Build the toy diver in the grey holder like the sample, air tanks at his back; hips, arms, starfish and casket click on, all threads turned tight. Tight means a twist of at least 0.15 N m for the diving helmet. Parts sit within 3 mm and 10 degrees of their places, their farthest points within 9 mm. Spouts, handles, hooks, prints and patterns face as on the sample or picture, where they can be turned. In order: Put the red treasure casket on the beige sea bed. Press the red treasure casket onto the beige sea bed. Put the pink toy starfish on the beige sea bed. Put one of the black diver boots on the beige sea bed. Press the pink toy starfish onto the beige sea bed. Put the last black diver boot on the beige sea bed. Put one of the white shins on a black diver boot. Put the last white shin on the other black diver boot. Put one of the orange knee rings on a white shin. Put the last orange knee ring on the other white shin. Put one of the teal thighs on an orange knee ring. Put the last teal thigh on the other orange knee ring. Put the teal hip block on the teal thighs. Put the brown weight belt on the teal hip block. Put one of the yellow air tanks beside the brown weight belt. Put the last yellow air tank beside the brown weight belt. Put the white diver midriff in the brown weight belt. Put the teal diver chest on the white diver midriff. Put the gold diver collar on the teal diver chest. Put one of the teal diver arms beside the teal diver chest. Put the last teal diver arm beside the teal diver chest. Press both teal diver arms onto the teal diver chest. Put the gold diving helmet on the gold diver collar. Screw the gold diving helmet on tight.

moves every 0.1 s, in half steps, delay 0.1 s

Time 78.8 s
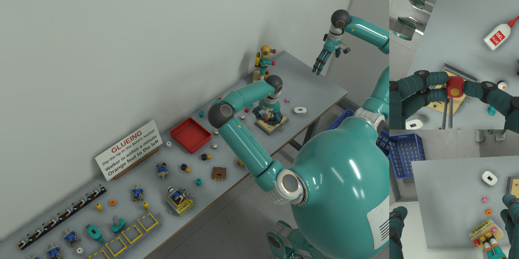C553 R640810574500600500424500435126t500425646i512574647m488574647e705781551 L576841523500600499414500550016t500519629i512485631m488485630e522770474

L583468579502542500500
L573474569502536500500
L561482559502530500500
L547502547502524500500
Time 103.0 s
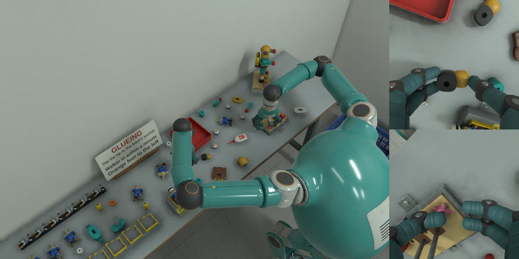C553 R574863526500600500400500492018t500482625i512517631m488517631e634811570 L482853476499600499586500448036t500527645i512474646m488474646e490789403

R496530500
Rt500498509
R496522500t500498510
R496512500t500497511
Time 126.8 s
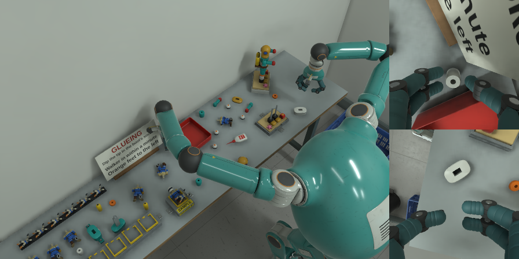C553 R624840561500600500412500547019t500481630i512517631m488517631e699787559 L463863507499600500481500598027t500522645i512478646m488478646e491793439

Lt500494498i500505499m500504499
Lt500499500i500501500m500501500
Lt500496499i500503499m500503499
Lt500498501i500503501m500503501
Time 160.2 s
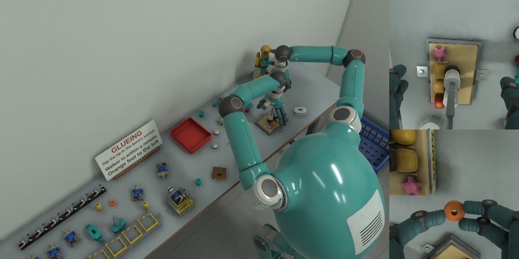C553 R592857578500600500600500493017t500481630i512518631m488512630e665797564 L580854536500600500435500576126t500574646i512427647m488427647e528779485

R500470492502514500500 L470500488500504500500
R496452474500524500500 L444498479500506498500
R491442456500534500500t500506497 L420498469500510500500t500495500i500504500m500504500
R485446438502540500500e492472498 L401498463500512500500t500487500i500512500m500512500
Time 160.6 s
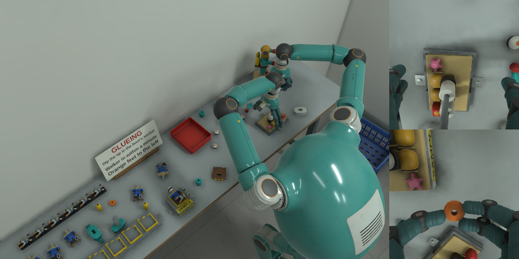C553 R591849574500600500598500479017t500481630i512518631m488512630e665794564 L570854533500600500438500578126t500575645i512427647m488427647e517777480

R485456426500538500500e488478500 L389498458500512500500m500512500
R485466426500534500500i500493496m500498499 L383498456500514500500t500489500i500510500m500511500
R487476434500530500500t500507496i500492496m500497499 L385496456500514500500t500493500i500510500m500511500
R487482442500524500500 L385498456498514500500t500494500i500511500m500511500
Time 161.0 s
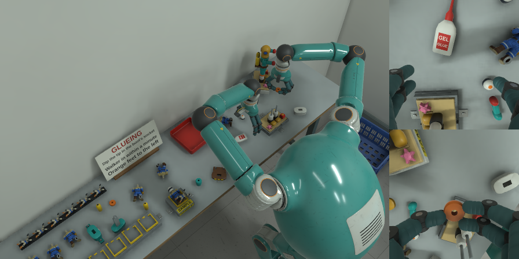C553 R588841560500600501590501455017t500481630i512518631m488512630e662791564 L549853525501600501445500583106t500563645i512439647m488439647e501777470

R489486448500522500500 L385498456498514500500t500495500i500510500m500511500e435498423
R489488450500522500500 L385498456500512500500t500494500i500510500m500511499
R489490448498522500500 L385498456500512502500t500493500i500511496m500512494
R489494448498524500500 L385498456498514502500t500492500i500511493m500512490
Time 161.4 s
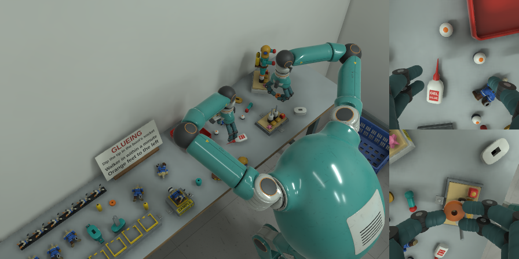C553 R586837546500600501579501438017t500481630i512518631m488512630e656789565 L521853513501600501455500589085t500555646i512452647m488453646e483778448

R489500452500524500500 L385498456498514500500t500492500i500512487m500513485
R491508462500522500500 L387496452500514500500t500491496i500512486m500511488
R494514474500518500500 L389498446500514502500t500491493i500511490m500510493e475504420
R498510488500510500500 L391498444500514502500t500491490i500509495m500503498e481502420
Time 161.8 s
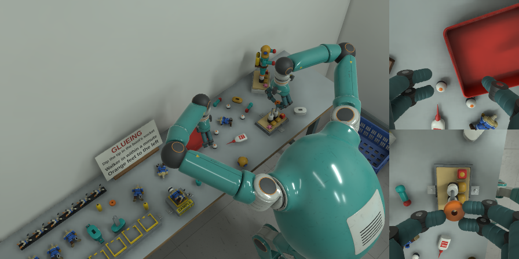C553 R584837537500600501567500426017t500481630i512518631m488512630e651789566 L495852503501600500465500594058t500544644i512468633m488470632e475780430

R500504498 L393496440500514500500t500488487i500503499m500504500e485506424
L397498434500514500500t500489490i500503500e489508426
L399498431500512500500t500491494
L401498429500514502500t500494498
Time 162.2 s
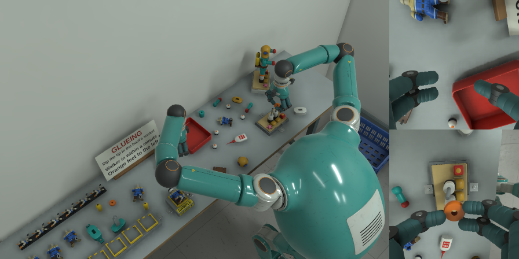C553 R584838536500600501565500424017t500481630i512518631m488512630e651790566 L472852488501600500474500597040t500531631i512474631m488474631e473782413

L401498425500514502500t500505504i500502499m500502499
L403498425500514500500t500506502i500501500m500501500
L403498423500514500500t500498499
L403498425500514502500e505502462
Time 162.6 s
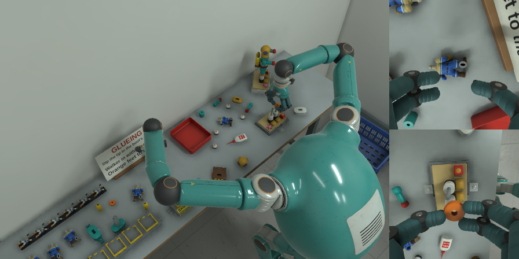C553 R584838536500600500565500424017t500481630i512518631m488512630e651790566 L450851472501600500485500599040t500533632i512475630m488475630e473784400

L405498427500514502500e504502474
L417496435500512502500e502504482
L431498445500510502500
L443500455498508500500
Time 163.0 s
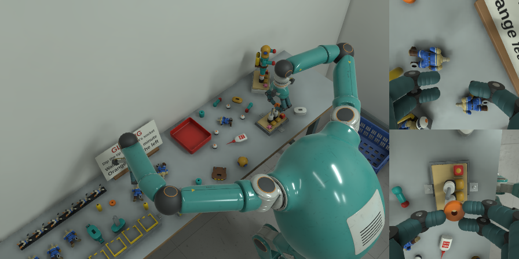C553 R584838536500600501565500424017t500481630i512518631m488512630e651790566 L432851458501600500493500600034t500527630i512475631m488475631e473785396

L453500463498506500500
L458500469500506502500
L456502467500506502500
L456502467500506502500
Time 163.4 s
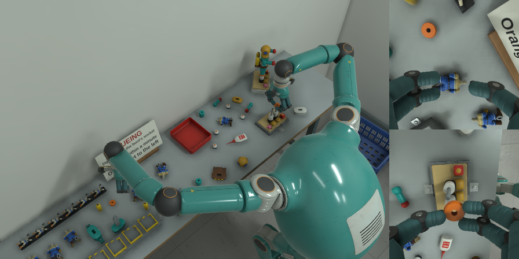C553 R584838536500600500565500424017t500481630i512518631m488512630e651790566 L420851448501600500499500600034t500526629i512475631m488475631e473787396

L456504467500508500500
L458508467500508500500
L460512469500508502500
L468518474500506502500
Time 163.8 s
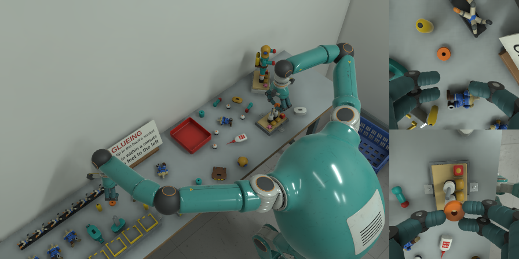C553 R584838536500600500565500424017t500481630i512518631m488512630e651790566 L410852440501600500505500600034t500526629i512475631m488475631e472789399

L480520484500504500500
L490512494
hold
hold
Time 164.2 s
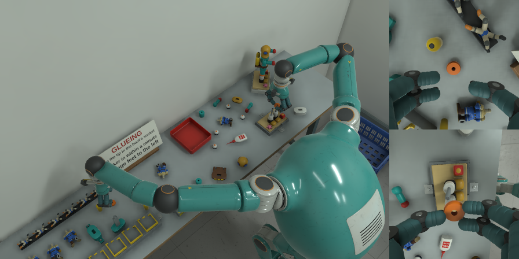C553 R584838536500600500565500424017t500481630i512518631m488512630e651790566 L406855437501600500508500600034t500526629i512475631m488475631e471791401

hold
R502502508 L500508500
R504504514 L502518500
R504504516 L502534500500500502500
R502506514 L502546498
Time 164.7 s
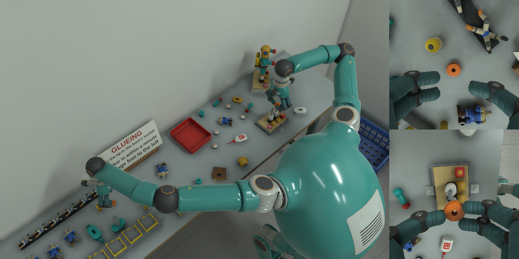C553 R584839538500600500565500424017t500481630i512518631m488512630e652790566 L407857437501600500507500600034t500526629i512475631m488475631e471792401

R502508508500502500500 L500548498
R500510504 L500544500e496510508
R500512502 L500532500
R500510500 L500518502
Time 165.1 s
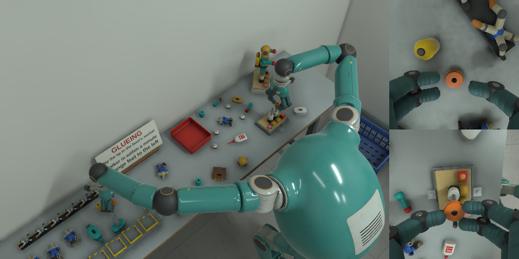C553 R584841540500600500564500423017t500481630i512518631m488512630e653791566 L407868437500600500507500600034t500526629i512475631m488475631e471795401

L500510500
hold
hold
hold
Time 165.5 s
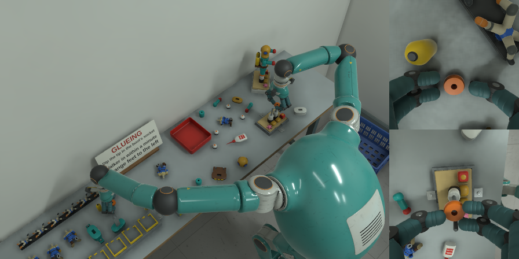C553 R585842540500600500564500423017t500481630i512518631m488512630e654791566 L407870437500600500508500600034t500526629i512475631m488475631e471795401

R500514500 Lt500496500i500505500m500505500
R500526500
R500540500 Lt500496500i500505500m500505500
R500546500i500491495 Lt500497500i500505500m500505500
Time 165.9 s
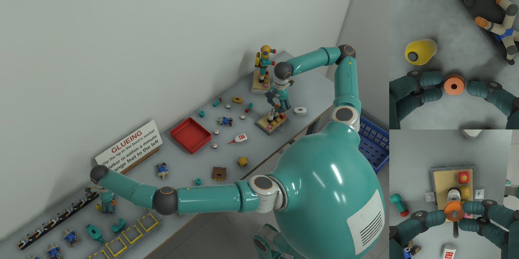C553 R585847540500600500564500424017t500481630i512518631m488512630e654794566 L407870437500600500507500600026t500523630i512479631m488480631e471795401

R500538500 Lt500497500i500505500m500505500
R500522500t500506497i500493497m500498500 Lt500497500i500505500m500505500
R500510500t500502499i500498499m500499500 Lt500497500i500505500m500505500
Rt500499500i500501500m500501500 Lt500501500i500505500m500501500
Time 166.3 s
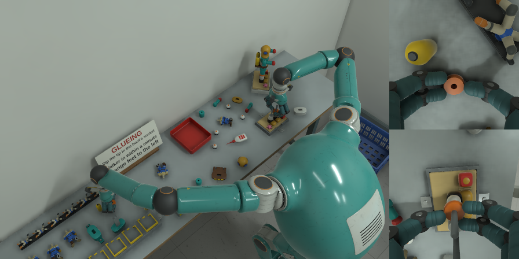C553 R585853540500600500564500424017t500481630i512518631m488512630e654796567 L407870437500600500507500600019t500520630i512484631m488484631e471795401

Rt500498500i500502500m500502500 Lt500499499i500501499m500501499
Rt500496500i500504500m500504500 Lt500496497i500503498m500503498
Rt500495500i500505500m500505500 Lt500493496i500503497m500504497
Rt500495500i500505500m500508500 Lt500495498i500503498m500504498
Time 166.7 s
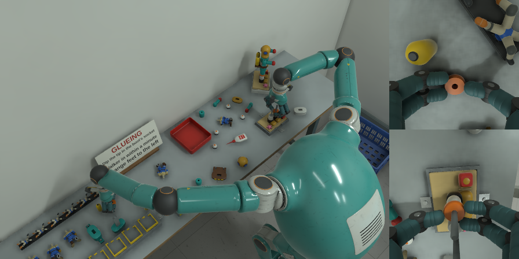C553 R585853540500600500564500424023t500478630i512521631m488515630e654796567 L407870437500600500507500600018t500520629i512485631m488484631e471795401

Rt500498500i500502500m500507500 Lt500494498i500504498m500505498
Li500505498
Ri500499500 Lm500506498
Rt500501500
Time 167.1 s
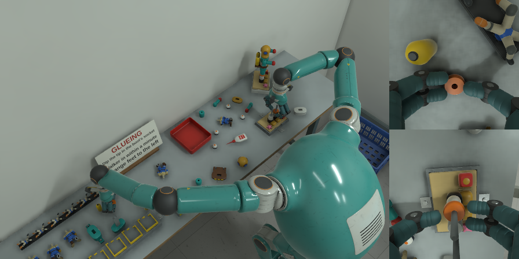C553 R585853540500600500564500424030t500476630i512523631m488522630e654796567 L407869437500600500507500600018t500520629i512485631m488484631e471795401

hold
L500498500m500506497
L500490500
L500478500t500494497
L500460500i500506497
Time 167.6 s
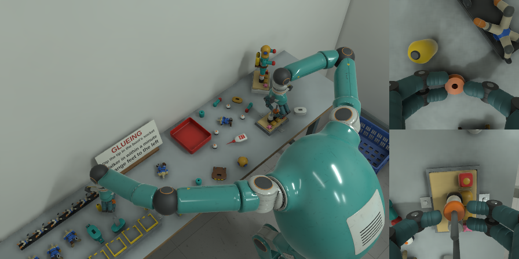C553 R585853540500600500564500424029t500476630i512523631m488522630e654796567 L407867437500600500507500600018t500520629i512485631m488485631e471794401

L500446500t500493497m500507497
L500452500
L500466500
L500482500498500500500
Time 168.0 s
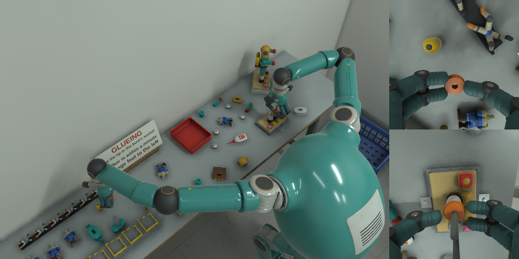C553 R585853540500600500564500424029t500476630i512523631m488522630e654796567 L407858437500600500507500600018t500520629i512485631m488485631e471791400

hold
Lm500507496
hold
R500498500 L502500500
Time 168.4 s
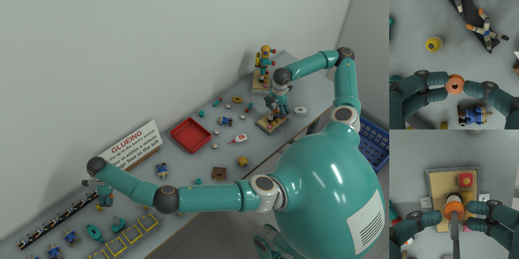C553 R585853540500600500564500424029t500476630i512523631m488522630e654796567 L407856437500600499507501600017t500520629i512485631m488485631e471791400

R506490502e508484496 L512498506
R514480506e520480494 L524496514500496500500
R528476514 L546494525500494500500
R542476519 L569492537500492500500
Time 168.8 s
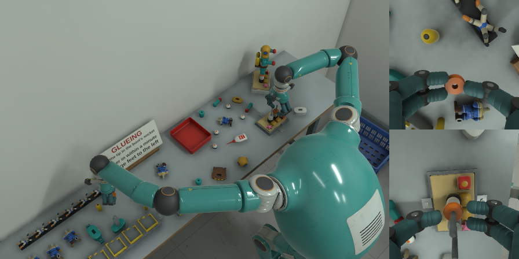C553 R587850541500600500564500424029t500476630i512523631m488522630e656794566 L411856439500600499506501600017t500520630i512485631m488485631e472789398

R548478521 L589488549502488500500
R550480521 L601486555502488498500
R550482523 L605486556500488498500
R550484523 L605486556500486498500
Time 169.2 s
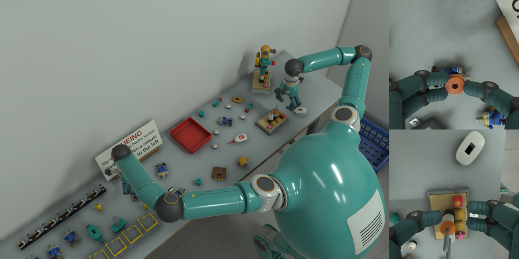C553 R599845546500600501564501423029t500476630i512523631m488522630e672789560 L434853452499600500496500600017t500520630i512485631m488485631e475786390

R550486523498500500500 L605486556500486498500e502486506
R552486523 L603486556500488498500e500484516
R554486523 L603486558500488498500e496488526
R556488525 L605488558500486498500e494492532
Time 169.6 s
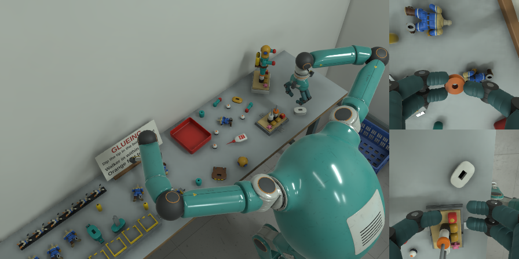C553 R609842551500600500564500424029t500476630i512523631m488522630e682785553 L454850463499600500488500599017t500520630i512485631m488485631e475783391

R546490519 L605488556500486498500e495490538
R530492514 L603486556500486498500e495488550
R514496508 L603484556500488498500e497484560
L603488556500488498500e499482566
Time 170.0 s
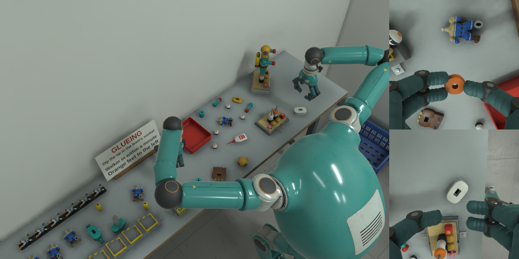C553 R617840555500600500564500423029t500476630i512523631m488522630e691781545 L477847476499600500478500597017t500520630i512485631m488485631e474781400

L603488556500486500500e503480574
L603486556500486500500e509478582
L605486556500486498500
L603486558500486498500
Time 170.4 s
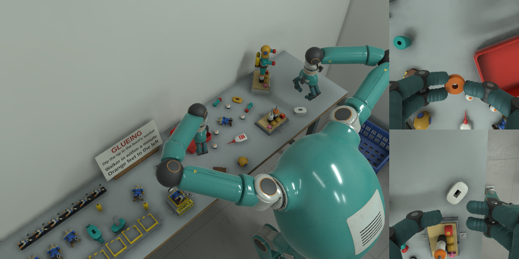C553 R618840555500600500564500423029t500476630i512523631m488522630e691781545 L500844489499600500468500595017t500520630i512485631m488485631e474776417

L603486558500488498500
L603486556502488500500e537478593
L603486556502488500500e545474589
L605486556500486498500e555476591
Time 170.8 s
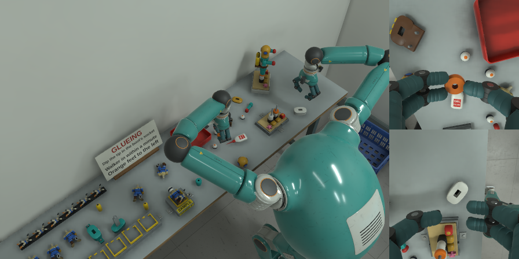C553 R617840555500600500564500423029t500476630i512523631m488522630e691781545 L526841503499600500458500591017t500520630i512486631m488485631e483771443

L605486556500486498500
L603486556502488500500
L601488555502488500500
L597488553500488500500
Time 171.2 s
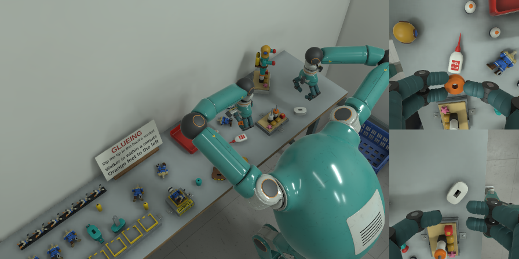C553 R617840555500600500564500423029t500476630i512523631m488522630e691781545 L549838516500600500449500586017t500520630i512486631m488485631e498767462

L581490545500490498500
L565492535502492498500
L552492529502494500500
L548494527500494500500
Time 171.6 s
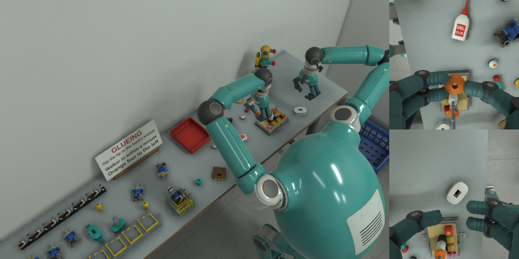C553 R617840555500600500564500423029t500476630i512523631m488522630e691781545 L563836523500600500444500583017t500520630i512486631m488485631e509767471

L546496525502494500500
L546496525502494500500
L546498525502494498500
L544500525500494498500
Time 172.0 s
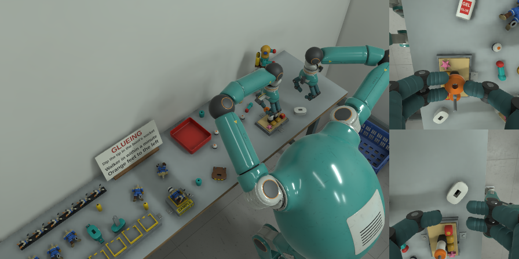C553 R617840555500600500564500423029t500476630i512523631m488522630e691781545 L573835529500600500440500580017t500520630i512486631m488485631e519767477

L544504525500494500500
L544508523500494500500
L532512518502494500500
L520516512502496500500
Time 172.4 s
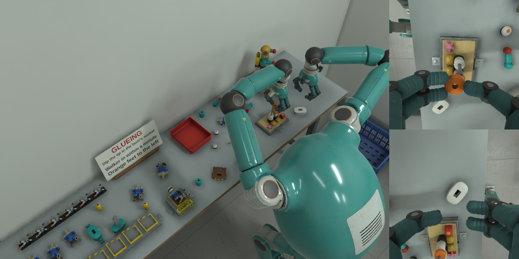C553 R618840555500600500564500423029t500476630i512523631m488522630e691781545 L583836535500600500436500577017t500520630i512486631m488485631e529769482

L508512506500498500500
Le506496500
hold
hold
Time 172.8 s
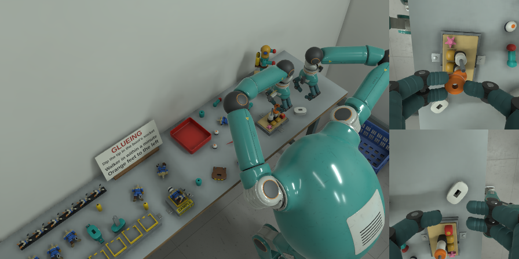C553 R617840555500600500564500423029t500476630i512523631m488522630e691781545 L585838536500600500435500576017t500520630i512486631m488485631e532770483

L490500498502500500500
L482502500502500502500
L480504500
L484504498502500502500
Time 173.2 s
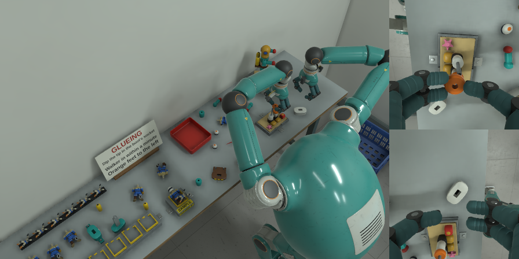C553 R617840555500600500564500423029t500476630i512523631m488522630e691781545 L582839536499600501435499576017t500520630i512486631m488485631e530770482

L490506500
L496510500
L500512500
L500510500
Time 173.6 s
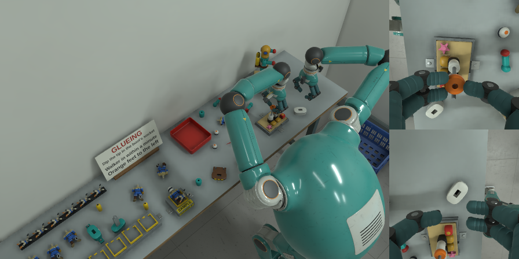C553 R617840555500600500564500423029t500476630i512523631m488522630e691781545 L580840536499600502435497576017t500520630i512486631m488485631e529770482

L500506500
hold
hold
L500512500
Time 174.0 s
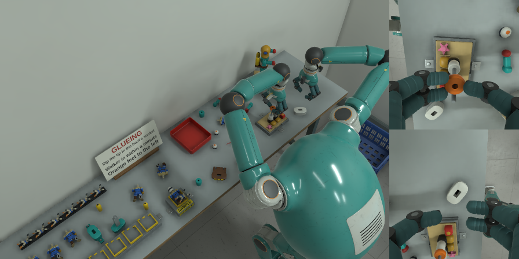C553 R617840555500600500564500423029t500476630i512523631m488522630e691781545 L580841536499600502435497576017t500520630i512486631m488485631e529770482

L500526500
L500540500
L500546500
L500538500
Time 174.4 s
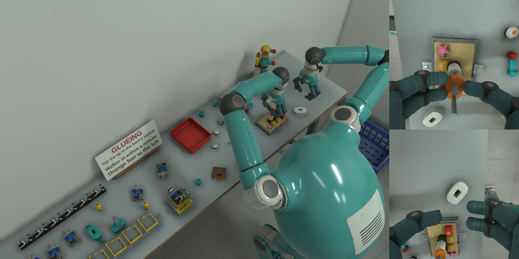C553 R617840555500600500564500423029t500476630i512523631m488522630e691781545 L580848536499600502435497576017t500520630i512486631m488485631e528773483

L500522500t500495498i500505497m500506497
L500510500t500498499i500502499m500502499
Lt500501500i500499500m500499500
Lt500502500i500497500m500497500
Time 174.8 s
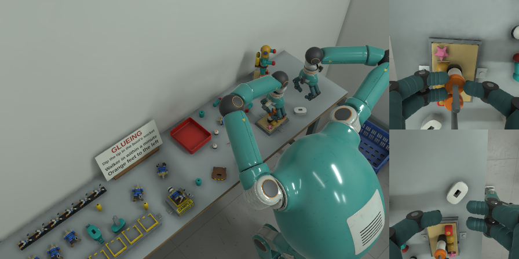C553 R617840555500600500564500423029t500476630i512523631m488522630e691781545 L580852536499600502435497576018t500520630i512486631m488485631e528776485

Lt500504500i500496500m500496500
Lt500505500i500495500m500495500
Lt500503500i500494500m500494500
Lt500501500i500495500
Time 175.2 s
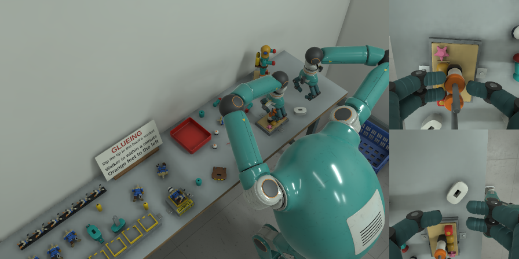C553 R617840555500600500564500423029t500476630i512523631m488522630e691781545 L580852536499600502435498576027t500525630i512481631m488480631e528776485

hold
Lt500499500
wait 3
Lt500502502i500498502m500498502
Lt500512511i500487510m500488510
Lt500531518i500469517m500469517
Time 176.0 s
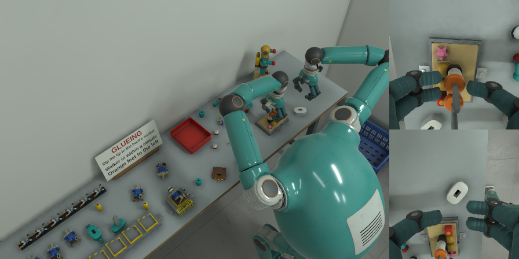C553 R617840555500600500564500423029t500476630i512523631m488522630e691781545 L580852536499600502435497576030t500524630i512477631m488477631e528776485

Lt500541514i500460514m500460514
Lt500538506i500465507m500465507
Lt500525499i500479501m500478500
Li500487498m500487498
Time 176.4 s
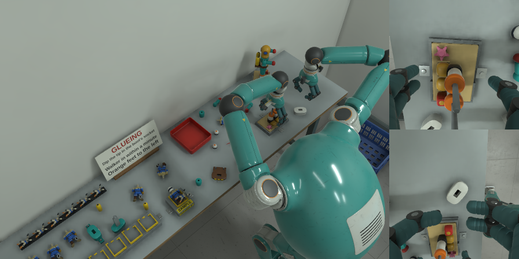C553 R617840555500600500564500423029t500476630i512523631m488522630e691781545 L580852536499600502435497576115t500567647i512435648m488435648e528776485

hold
Li500496499
L494500498500498500500m500499500
L484500496500494500500
